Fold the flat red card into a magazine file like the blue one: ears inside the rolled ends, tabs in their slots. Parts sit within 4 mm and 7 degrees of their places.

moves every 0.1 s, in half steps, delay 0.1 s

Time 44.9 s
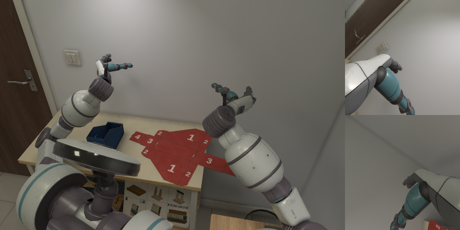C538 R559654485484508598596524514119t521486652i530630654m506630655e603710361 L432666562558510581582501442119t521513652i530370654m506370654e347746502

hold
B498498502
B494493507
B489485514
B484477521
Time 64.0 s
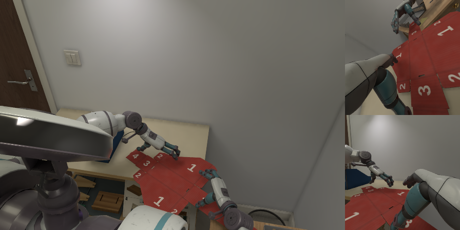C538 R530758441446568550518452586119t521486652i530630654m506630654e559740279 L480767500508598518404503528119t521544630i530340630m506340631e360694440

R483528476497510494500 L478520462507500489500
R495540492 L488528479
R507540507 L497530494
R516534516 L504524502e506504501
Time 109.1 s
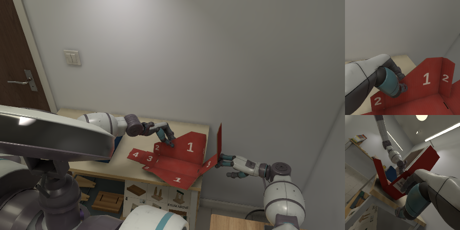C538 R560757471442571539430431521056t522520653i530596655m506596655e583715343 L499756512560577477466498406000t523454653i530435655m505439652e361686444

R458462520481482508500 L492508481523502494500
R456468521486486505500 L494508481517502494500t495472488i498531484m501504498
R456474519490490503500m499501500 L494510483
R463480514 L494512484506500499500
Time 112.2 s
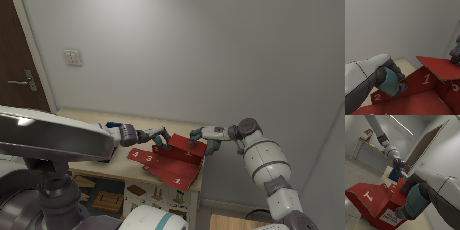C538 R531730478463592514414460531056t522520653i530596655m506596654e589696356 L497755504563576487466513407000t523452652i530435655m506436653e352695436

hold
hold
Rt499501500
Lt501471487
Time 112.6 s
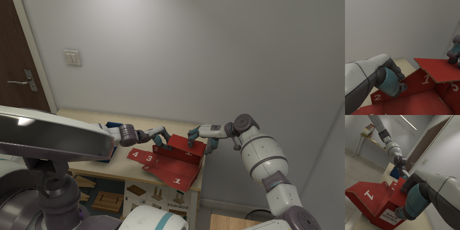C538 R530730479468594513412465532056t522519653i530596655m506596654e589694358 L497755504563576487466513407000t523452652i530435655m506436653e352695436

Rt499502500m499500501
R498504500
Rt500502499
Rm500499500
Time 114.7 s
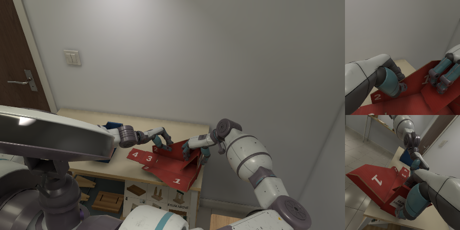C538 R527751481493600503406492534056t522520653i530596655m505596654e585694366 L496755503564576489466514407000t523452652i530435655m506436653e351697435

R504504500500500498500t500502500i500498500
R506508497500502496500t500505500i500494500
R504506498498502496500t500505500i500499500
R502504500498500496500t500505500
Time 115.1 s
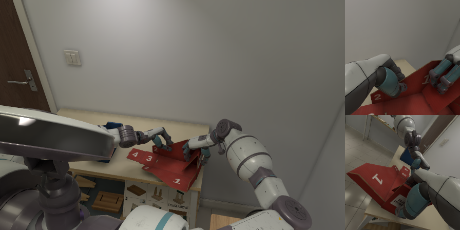C538 R527752480495600503406494535052t522523654i530593655m505596654e585694366 L496755503564576489466514407000t523452652i530435655m506436653e351697435

R502502502t500505500 Lt499471487m501511494
R502504500500500496500t500504500
Rt500504500
R502502500498500496500t500504500
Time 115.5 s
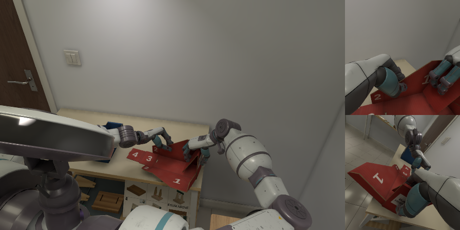C538 R528752480497600502406497535047t522528654i530595655m505596654e585693366 L496755503564576489466514407000t523452652i530435655m507436653e351697435

Rt499500500
R502502500498500496500t500511497i500491498m501496499
Rt502524493i500483497m501492498
R502502502500500498500t503533489i500477495m501489497
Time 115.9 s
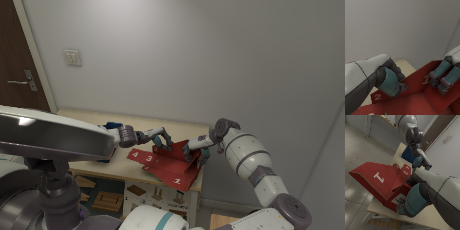C538 R528753480500600501406500535039t522533653i530591654m506594654e585692367 L496755503564576488466514407000t523452652i530435655m507436653e351697435

R500500502500500498500i500485496m500492498
R496500504500500496500t502527490i500485496m500492499
R496500504t501527490
R496500504498498496500i500484496m500495499
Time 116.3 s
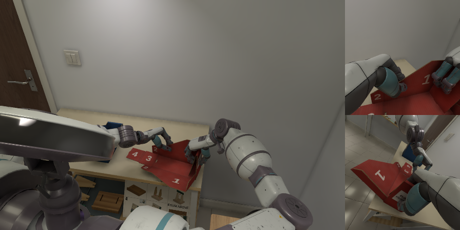C538 R530753479502600500406502535020t523541651i530581652m506583652e585692367 L496755503564576489466514407000t523452652i530435655m507436653e351697435

Rt501528490m500496500
R494500505500500496500t501527490i499487497m500495500
R494500505t501527489i499489497m500496500
R492500505500500498500t501526489i499490497m500496499
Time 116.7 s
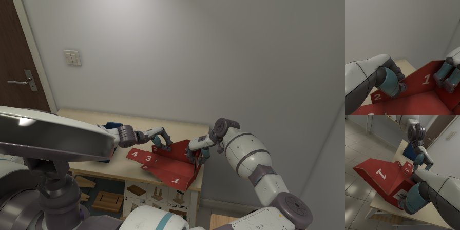C538 R531753479504600499406504535007t523548650i530573651m506577651e585691367 L496755503564576489466514407000t523452652i530435655m507436653e350697435

R492500505498498498500t501526489i500489497m500496499
R492500505498498496500
Ri500488496m500497500
R494502505500500496500t501526489
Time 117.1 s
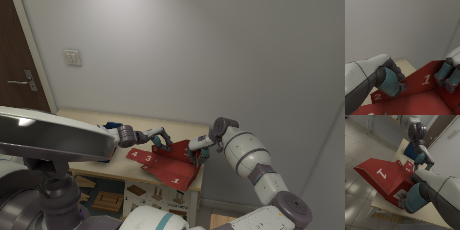C538 R531753479506600498406507534004t523549651i530573652m506574651e585691368 L495755503564576489466514407000t523452652i530435655m507436653e350697435

R496502504m500497499
R496502504500500498500
R498504504500500498500
hold
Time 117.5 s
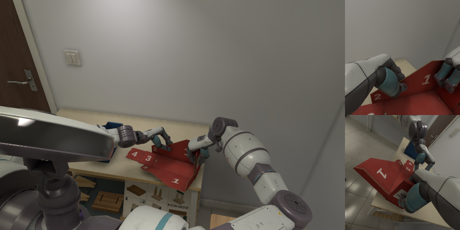C538 R531753478508600498407508535004t523549651i529573652m506574651e585690368 L495755503564576489466514407000t523452652i530435655m507436653e350697435

R502502504503498510500
R508500501508498523500
R512500499511500533500t501527489i500485496m500494498e510526463
R514498499514500537500
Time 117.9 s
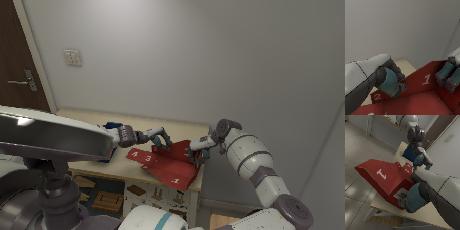C538 R531753478498600501406498534004t523551651i529574653m506575652e586692366 L495755503564576488466514407000t523452652i530435655m507436653e350697435

R512498501514500535500t500525489i500483494m500492497
R510500499511500531500t500526489i499481493m501489496
R506498501506500519500
hold
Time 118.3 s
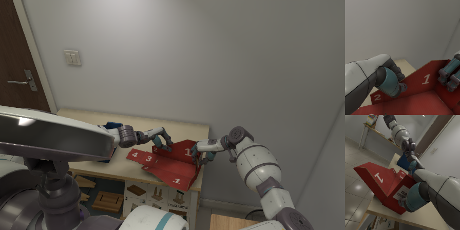C538 R532753478477597509409476533004t522550652i529573653m506574653e586698359 L496754503564576488466514407000t523452652i530435655m507437652e351697435

hold
R502500500503500506500
R498502500500500496500
R494502503494498483500
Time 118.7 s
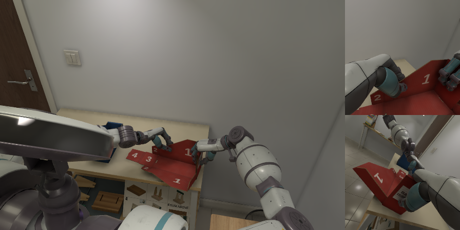C538 R532753478479598508409478534004t522550652i529573654m506574653e586698359 L496755503564576488466514407000t523452652i530435655m507437652e351697435

R490504505491498473500m500490494
R488506505489500469500e500462534
R488508505489500467500
R491510507489500469500
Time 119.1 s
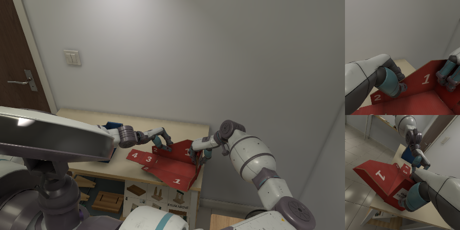C538 R532753478500600501406499535004t522549652i529573653m506574652e587692364 L496755502564576488466514407000t523452652i530435655m507437652e351697435

R493510507494500481500t501529487i501485494
R496508504497500492500
Lt498471487
hold
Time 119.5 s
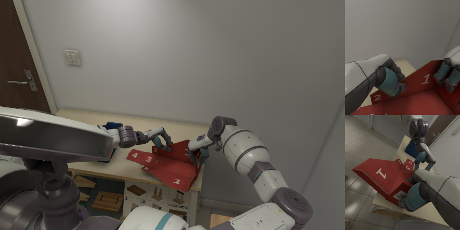C538 R531753478511599497407512534004t522549653i530572653m506573651e585688369 L496755502564576488466514407000t523452652i530435655m507437652e351697435

Rt500523490i499490496m500494497
R500508500502498504500t500508497i500496499m500498499
R502506498503498510500t500499500i500501500m500501500
R502506498504498516500
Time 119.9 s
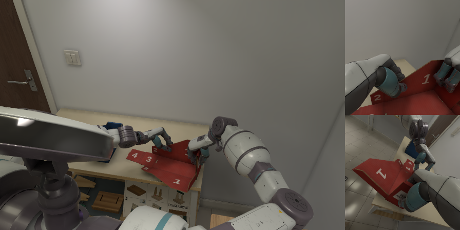C538 R531753478509600498406509534005t522547653i530572653m506573651e586688369 L496755503564576488466514407000t523452652i530435655m507437652e351697435

R504510498506500516500i500501500m500501500
R502518498503500512500t501500500i500501500m500501500
R502524500t500498499i500503500m500503500
R500526502t500491499i500508500m500508501
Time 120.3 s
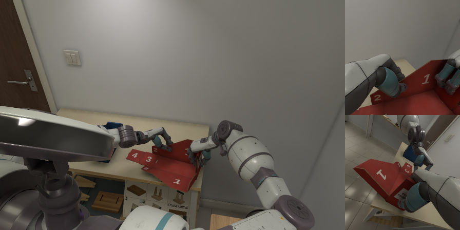C538 R531755478500600501406499533009t522545653i530574653m506575651e586692365 L496755503564576488466514407000t523452652i530435655m507437652e351697435

R500526502t500484500i500512501m500513502
R500520500t500484501i500514502m500515503
R502522500t500486501i500513501m500515502
Rt500489500i500512500m500513501
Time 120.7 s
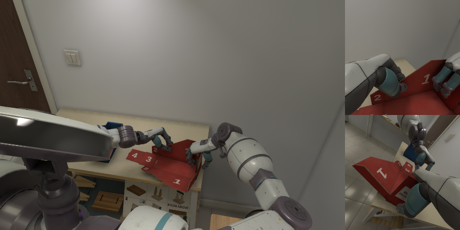C538 R531758478499600501406499534039t522529653i530588655m506590654e585694365 L496755503564576488466514407000t523452652i530435655m507437652e351697435

Rt500489500i500512500m500512500
Rt500489500i500512500m500511500
Rt500489500i500511500m500511500
Rt500489500i500511500m500511500
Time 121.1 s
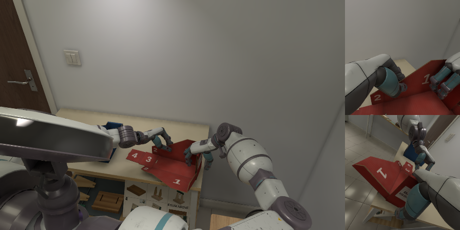C538 R531758478499600501406499534069t521516653i530604655m506605654e585694365 L496755503564576488466514407000t523452652i530435655m507437652e351697435

Rt500489500i500511500m500511500
R506486499502502502500t500488500i500511500m500511500
R508444499503506508500t500488500i500510500m500511500e524480481
R508408497506512516500t500489500i500510500m500511500e535472470 Lt503469486m500508496
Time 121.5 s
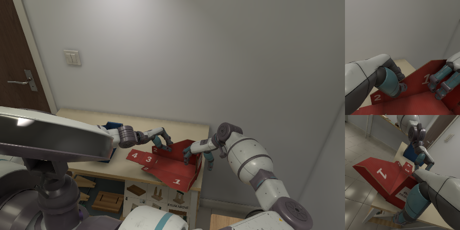C538 R531756478499600501406498534097t521502653i530618655m506620654e585694365 L496755503564576488466514407000t523452652i530435655m507437652e351697435

R505398491508516519500t500490499i500506500m500509500
R502422482508520521500t500492499i500506499
R502446476506526523500
R501464474506528523500 L502514498
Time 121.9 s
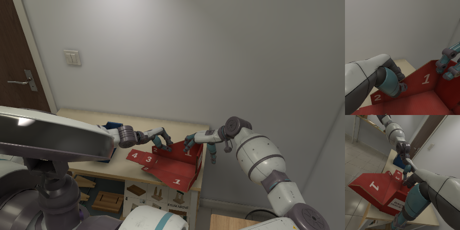C538 R531737475486599508412484545119t521488652i530628654m506630655e593690357 L496755503564576488466514407000t524452652i530435655m507436653e351697435

R499470474507528525500t500499500i500501500
R497472472509530525500
R497476470508530523500m500499500
R492484465508530521500e526500421
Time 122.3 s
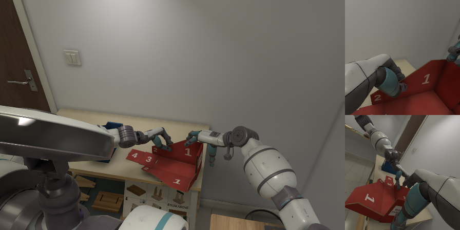C538 R530730470473595518428468561119t521487652i530628654m506630655e599691342 L496755503564576488466514407000t524452652i530435655m507436653e351697435

R486490461508530521500e524496421
R480500458510532521500
R473508455510532519500
R469518453510528517500
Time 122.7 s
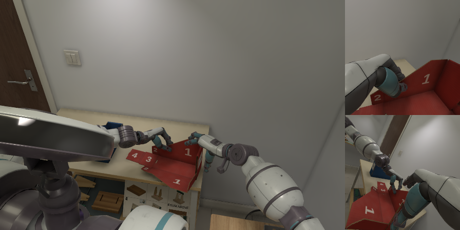C538 R527727462465588531449454573119t521487652i530629654m506630654e603691326 L496755503564576488466514407000t524452652i530435655m507436653e351697435

R467520455509524513500e500520438
R467522457507524511500e483546437
R470520461507522511500e472562439
R472518463507522509500e461572438
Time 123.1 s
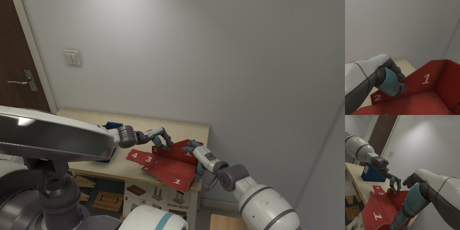C538 R520730454464583543467446577119t521487652i530629654m506630654e603695312 L496755503564576488466514407000t524452652i530435655m507436653e351697435

R472520465507522509500e451582437
R472520465507522509500e439592432 Lt501470486
R472522463507522509500e426596429
R470526465507524509500e412598427
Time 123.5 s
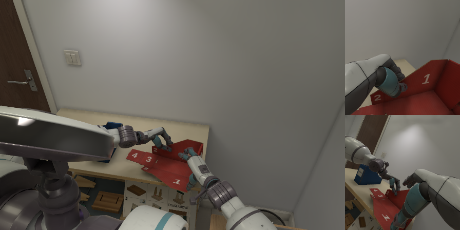C538 R514733446465578553483440578119t521487652i530629654m506630654e594711299 L496755503564576488466514407000t524452652i530435655m507436653e351697435

R467540475507526509500e386610431
R469558493507526509500
R478572520505516506500
R491564545502508502500
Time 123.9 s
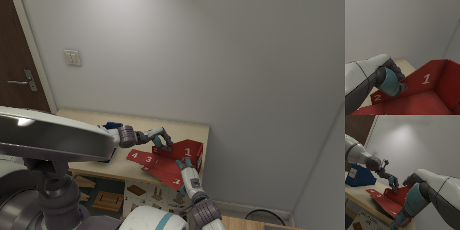C538 R508742442470573562501436576119t521487652i530629654m506630654e572732285 L496755503564576488466514407000t524452652i530435655m507436653e351697435

R506518556500506500500 L502516498
R512468553500508500500 L502518498
R512436559500514498500
R509438569498518498500
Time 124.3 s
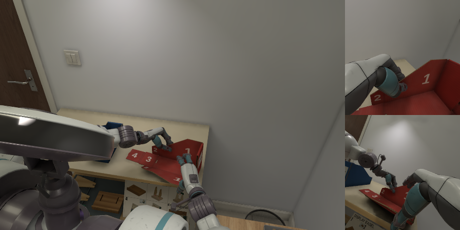C538 R509742453473572564505435576119t521486652i530629654m506629655e563740291 L496755503564576488466514407000t524452652i530435655m507436653e351697435

R504450582498520500500
R503460590496522500500e434536597
R501476590492522501500t500501501
R499486585488520503500
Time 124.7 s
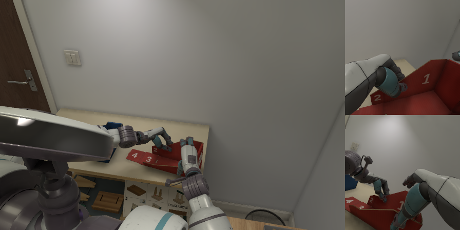C538 R510732470482574565517437576119t521486652i530629654m506629655e553747309 L496755503564576488466514407000t524452652i530435655m507436653e351697435

R499502572484516504500 L500518496
R498506561480512504500t501502501
R499512552475510507500t501503501
R501516546471508509500
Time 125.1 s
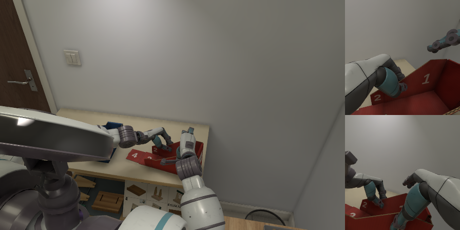C538 R510732483486581557527448581119t521485651i530629654m506629655e543749328 L496755503564576488466514407000t524452652i530435655m507436653e351697435

R501514530479504506500t501504501
hold
hold
Rt500503501
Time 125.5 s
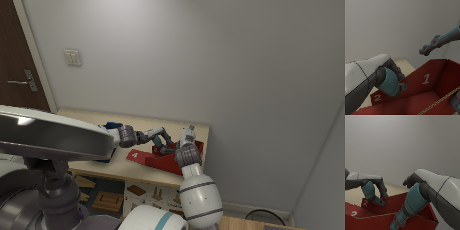C538 R510735488484587547530459586119t522487652i530629654m506629655e542747339 L496755503564576488466514407000t524452652i530435655m507436653e351697435

hold
R502502504498500500500t499504501i500497501m500498500
R505508508486500505500t499502501i500493501m500495500 L500518496500502502500
R505512512473500511500m500495500
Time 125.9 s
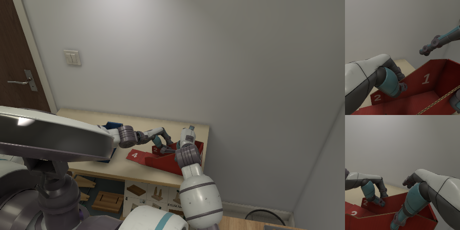C538 R510735487483587546531460586119t522489652i530627654m506628654e542747339 L496755503564576488466514407000t524452652i530435655m507436653e351697435

R505516514463500514500i500496500m500495500
R503520510463498512500i500497499m500495500e514470559
R500518504465498512500i500497500m500495500
R500516500471500509500i500496500m500495500
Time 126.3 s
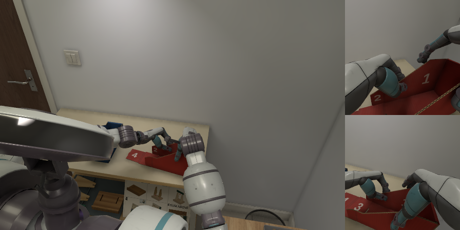C538 R511738488475594524533485593111t522489653i530619655m506621654e543742348 L496755503564576488466514407000t524452652i530435655m507436653e351697435

R500512498479500506500i500495500m500495500
R500508498486500503500m500495500
R500504498i500496500m500495500 Lt500471487m500509496
R498502496i500495500m500495500
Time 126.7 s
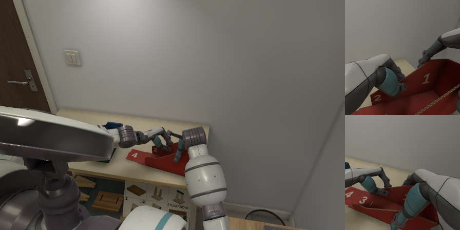C538 R510740487471595511533499594105t522489653i530614655m506615654e544739355 L496755503564576488466514407000t524452652i530435655m507436653e351697435

Ri499500500m500495500
R500504498t500506501i500497500m500499500
Rt500516504i500491501m500496500
Rt500525504i500484501m500492500
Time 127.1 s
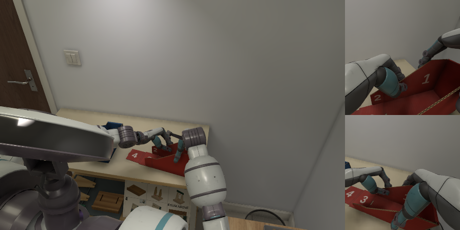C538 R510740486471595511533499594100t522493654i530613655m506613654e544739354 L496755502564576488466514407000t524452652i530435655m507437653e351697435

Rt500523503i500482500m500490499
Ri500481499m500489499 Lt502469486
R500504502t499515501
hold
Lt501476491i499518492m500506497
R500504500498498502500 L498514502t500492498i500506498m500502499
L494508503t500501500i500499500m500499500
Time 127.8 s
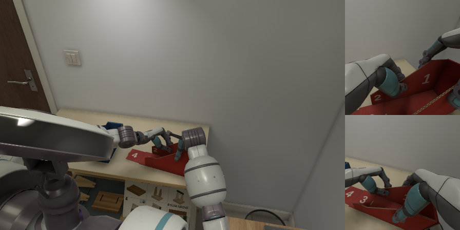C538 R510740486472595512534498594086t522504656i530610655m506611655e544739354 L496755502564576488466514407000t524453652i530435655m507437653e351697435

L488496505502508504500
L481480508509516507500m500499500
L477462512511522511500t499500500i500500499
L475460511513526513500t499501499i500497500m500497500
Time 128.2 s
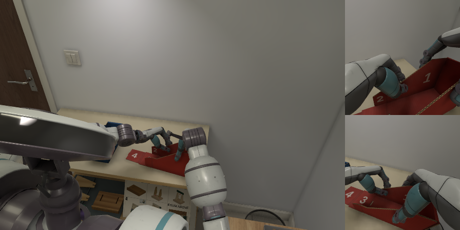C538 R510740486471595512533499594086t522503656i530609655m506610655e544740354 L494754503561578487460516410001t524456653i530434655m507435653e349691437

L475458513513530513500t498506499i500490500m500492500
R500502500 L473462511513530513500t498510500i500486500m499487501e499398532
R500496500500496500500 L467474507514530515500t498512501i500487500m499486502e494426517
R498490500500492500500 L459494496514532515500t499512501i500489500m499487501e486462503
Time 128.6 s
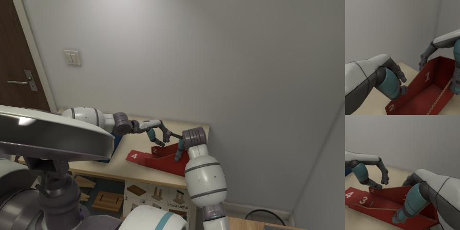C538 R510740486471595511533499594086t521503656i530609655m506610655e544739354 L488745506551585485443520421015t523461652i530425655m507427653e348671445

R496490500500486500500 L457500492514532515500t499511501i500490500m499488501
R496496500498482500500 L459500492514532515500t500511500i500489500m500488500
R498500502500478500500 L459500494514532515500t500511500i500489500m500488500
R498500502500478500500 L459502492513532513500t500512500i500489500m500489500
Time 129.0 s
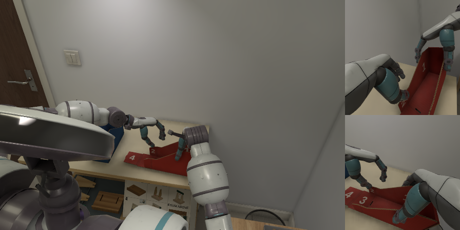C538 R509739486470595508524499597086t521503656i530609655m506610655e546738355 L479745505538591484425521437045t521475653i530410655m506411655e344667444

R498502500500478500500t500514501 L461502492513530513500t500512500i500489500m500489500
R496502500500478502500 L461502492514530515500t500511500i500489500m500489500
R496504500500480502500 L459502494516530514500t500511500i500489500m500489500
R496508500500482500500 L459504492514532515500t500511500i500490500m500489500e492492497
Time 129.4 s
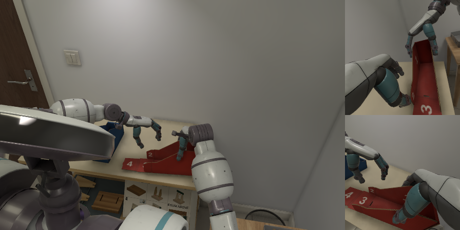C538 R509739486469595503508499600086t521503655i530608655m506609655e550735357 L470745504526596487411519458073t521490653i530396655m506396655e341668442

R496512500500488500500 L459504492514532515500i500492500m500492500
R498514500 L461502494514530515500
R500516498 L459504492514530515500t500500499
R498516498 L457506494514528515500t500499500
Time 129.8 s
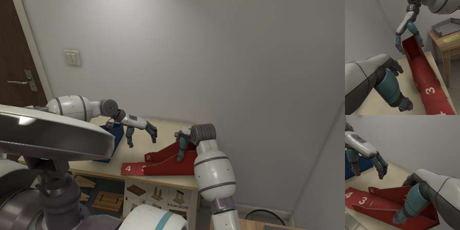C538 R508740486469595501499499600085t521503655i530608655m506609655e551734357 L461745503514599494403513480095t521501653i530385655m506385655e339667441

R498520500 L458522502509522511500t500499500
R498524500 L465538510507516507500
Ri499486500m500494500 L479532510
Rt501520502i499487500m500495500 L495512509500502502500
